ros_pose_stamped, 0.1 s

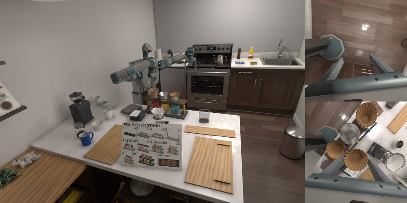R 515 -336 303, 0 -1 -100, 83 -56 0, 96. L 401 401 247, 0 0 -100, 75 66 0, 104. Base. Camera 1628 -1341 923, -67 59 -45, 69 72 -10
right_pose: {position: {x: 0.5154, y: -0.3356, z: 0.3029}, orientation: {x: 0.883, y: 0.469, z: -0.003, w: 0.002}}
right_gripper: {position: 0.0960}
left_pose: {position: {x: 0.4008, y: 0.4013, z: 0.2473}, orientation: {x: 0.410, y: 0.912, z: -0.001, w: 0.001}}
left_gripper: {position: 0.1044}
base: {forward: 0.0000, left: 0.0000, turn_left: 0.000}

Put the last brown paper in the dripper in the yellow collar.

right_pose: {position: {x: 0.5278, y: -0.2637, z: 0.3059}, orientation: {x: 0.883, y: 0.470, z: 0.000, w: -0.001}}
right_gripper: {position: 0.0942}
base: {forward: 0.0000, left: 0.0001, turn_left: 0.000}
